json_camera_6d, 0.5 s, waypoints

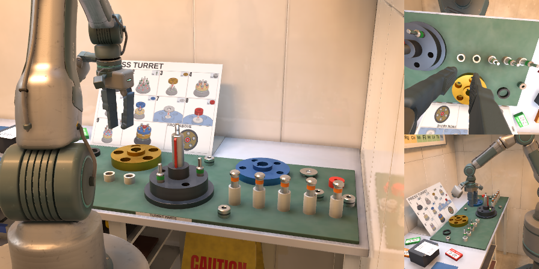R -234 -30 1244, 2 94 35, -88 -15 46, 31. Base. Camera 556, -1 -94 -34
{"arm": {"position": [-0.234, -0.030, 1.244], "rotation": [-0.483, 0.313, -0.818, -0.876, -0.151, 0.459], "gripper": 0.031}, "base": [0.000, 0.000, 0.000]}

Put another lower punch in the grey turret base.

{"arm": {"position": [-0.323, 0.006, 1.257], "rotation": [-0.386, 0.321, -0.865, -0.922, -0.124, 0.366], "gripper": 0.031}, "base": [0.000, 0.000, 0.000]}
